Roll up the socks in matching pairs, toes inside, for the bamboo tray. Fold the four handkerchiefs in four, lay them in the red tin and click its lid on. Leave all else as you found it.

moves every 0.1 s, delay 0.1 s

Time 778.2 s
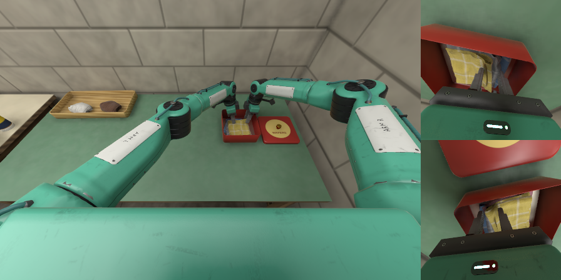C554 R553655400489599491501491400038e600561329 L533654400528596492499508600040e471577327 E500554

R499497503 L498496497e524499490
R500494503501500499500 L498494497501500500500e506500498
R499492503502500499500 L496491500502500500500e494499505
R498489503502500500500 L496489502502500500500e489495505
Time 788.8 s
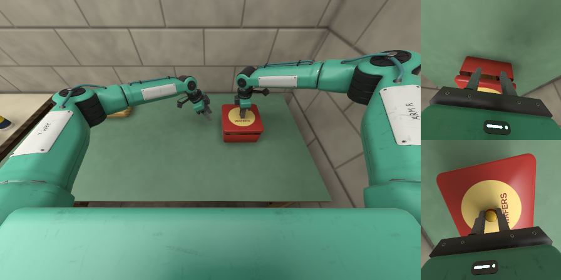C554 R541634389509600501502501400027e600544329 L498634390547588501499500600044e404568329 E500554

R500506499
R500503499
hold
R500499499
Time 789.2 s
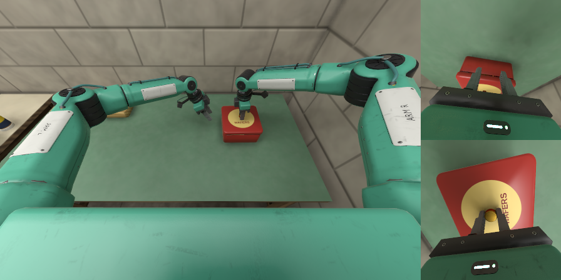C554 R541637389509600501502501400027e600546329 L498634390547588501499500600044e404568329 E500554

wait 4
R501499499
hold
hold
hold
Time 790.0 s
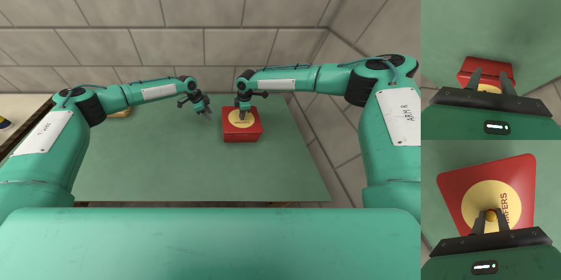C554 R542637389509600501502501400027e600546329 L498634390547588501499500600044e404568329 E500554

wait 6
R499500499
R500502499
R500502499
R500502499
R500501499
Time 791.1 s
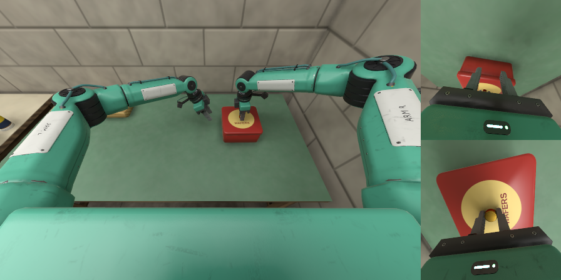C554 R541639389509600501502501400027e600546330 L498634390547588501499500600044e404568329 E500554

R500502498
R500502499
R500502499e495500502
R500501499
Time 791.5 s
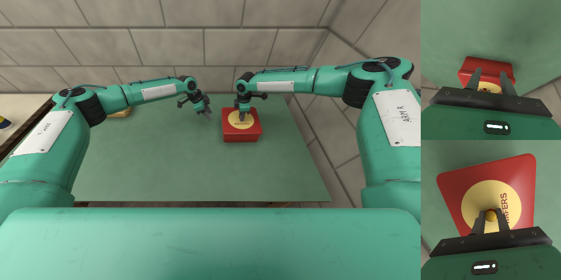C554 R541640389509600501502501400027e600547330 L498634390547588501499500600044e404568329 E500554

R500501499
R500502499
R500502499
R500502499
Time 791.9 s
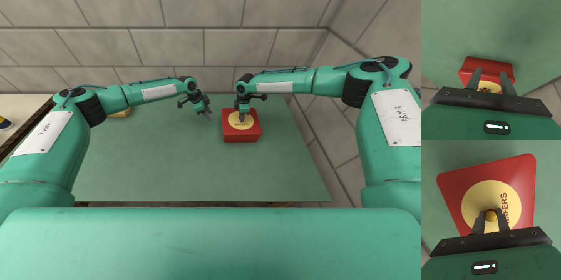C554 R542641389509600501502501400027e599547330 L498635390547588501499500600044e404568329 E500554

R500502499
R500502498
R500502498
R500502499
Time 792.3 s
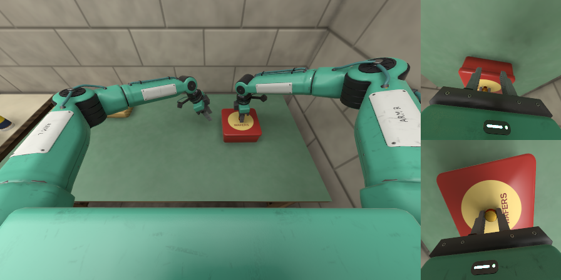C554 R542643389509600501502500400027e599548330 L498635390547588501499500600044e404568329 E500554

R500503499
R500499499
hold
hold
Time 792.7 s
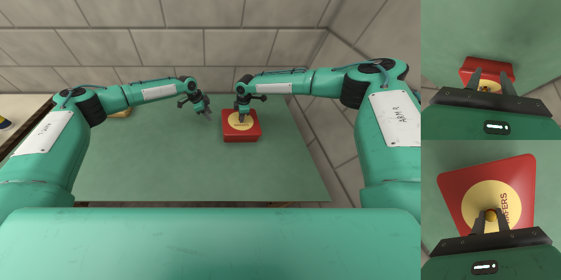C554 R542643389509600501502500400027e599548330 L498635390547588501499499600044e404568330 E500554

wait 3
R500500499
R499502499
R499505499
R500508499
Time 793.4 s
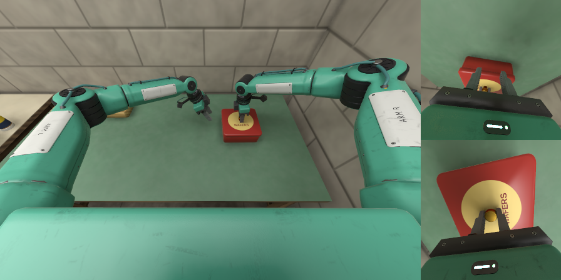C554 R542643389509600501502500400027e599548330 L498635390547588501499499600044e404568329 E500554

R500511499
R500514499
R500515499
R500515498
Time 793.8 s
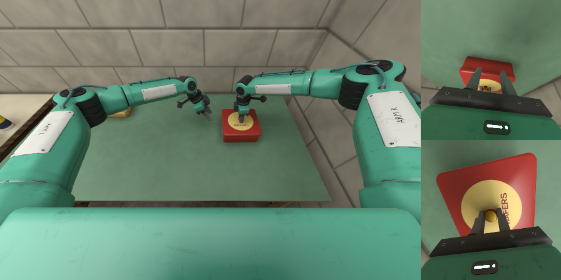C554 R541644390509600501502501400028e599549331 L498635391547588501499499600044e404568330 E500554

R500517499
R500518499
R500519499
hold
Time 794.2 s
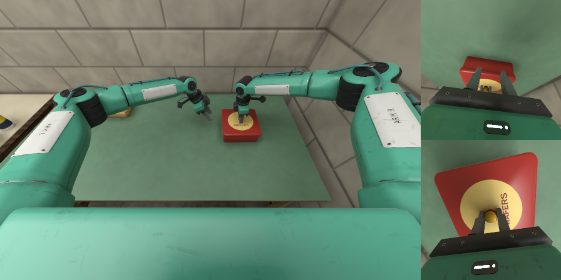C554 R541644391509600500502500400027e598551332 L498635391547588501499499600044e404568331 E500554

hold
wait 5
R500508500500500500500
R500514499501500500500
R500515499
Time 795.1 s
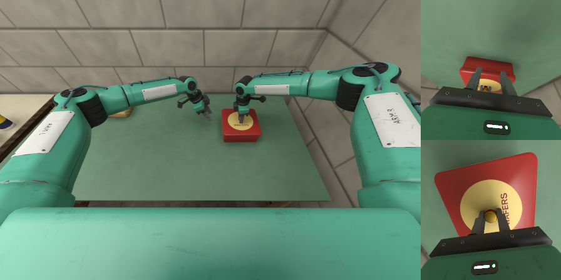C554 R541644390509600500502499400027e598551332 L498635391547588501499499600044e405568331 E500554

R501514498
R500512498
R500511498
R500509498
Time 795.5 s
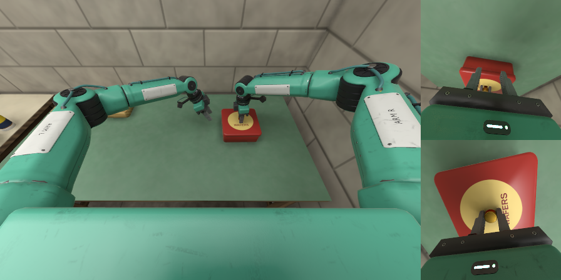C554 R541644390509600500502500400027e599551332 L498635391547588501499499600044e404568330 E500554

R501508498
hold
hold
hold
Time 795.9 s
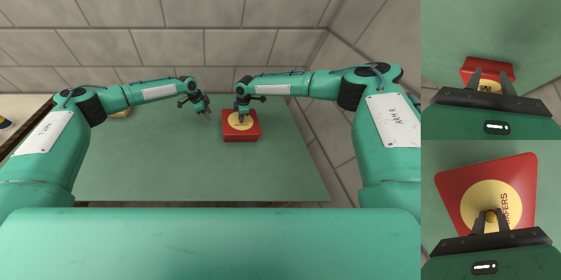C554 R541644390509600500502500400027e599551331 L498635391547588501499499600044e404568330 E500554

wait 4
R501506498
hold
R501504498
hold
R501502498
hold
hold
hold
R501501498
hold
hold
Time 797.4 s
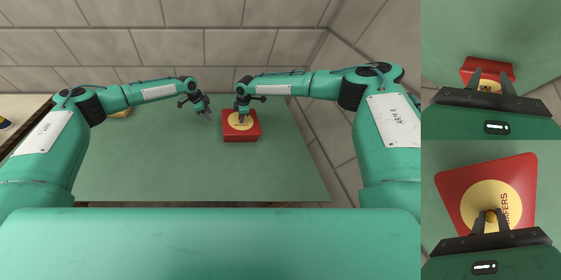C554 R541644389509600500502500400027e599550330 L498635390547588501499500600044e404568329 E500554

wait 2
R500500498
R500499498
R500497499
R500496499
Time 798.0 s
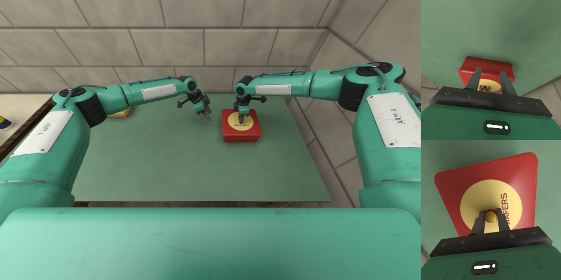C554 R541644389509600500502500400027e599550330 L498635390547588501499500600044e404568329 E500554

R500495500
R500495499
hold
R500497499
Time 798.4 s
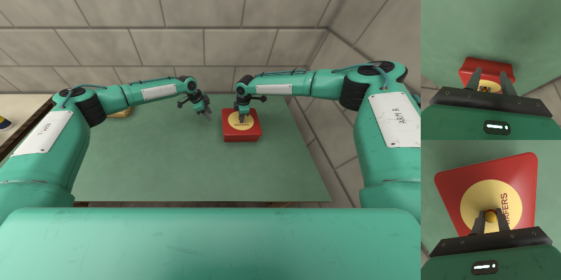C554 R541643389509600501502500400027e600550330 L498635390547588501499500600044e404568329 E500554

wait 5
R499499499
R499500499
R500501499
R500501499
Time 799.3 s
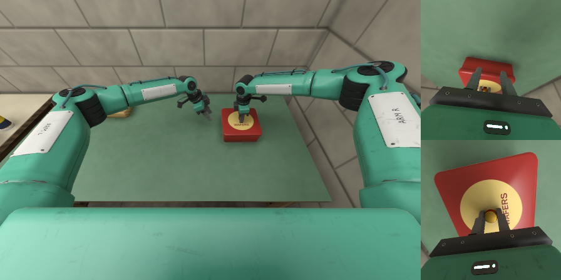C554 R541643389509600501502500400027e599550330 L498635390547588501499500600044e404568329 E500554

R500500498
R500500498
R500500499
hold
